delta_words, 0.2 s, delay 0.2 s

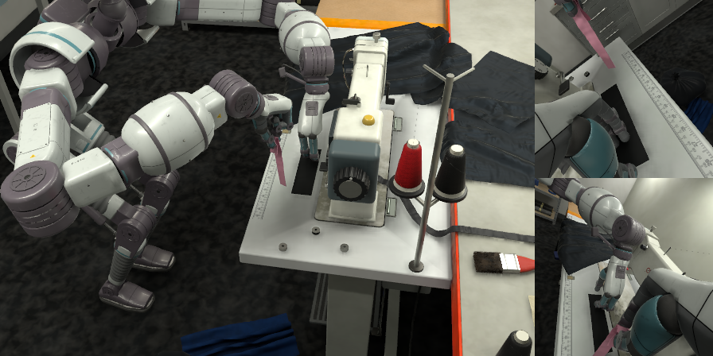R -23 923 1191, 7 100 6, 73 -10 68, 0, tips 21 43 154, 25 64 155, 9 56 79. L 75 1090 1363, 9 98 20, 14 -21 97, 37, tips 22 -29 153, 30 -87 155, 6 -87 155. Base. Camera 1881, -3 66 75, 100 5 0

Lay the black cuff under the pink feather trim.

R right 0t501514496i502489496m500500500 L down 2 tipaway 0 open 1t500500500i500500500m500500500 B500500500
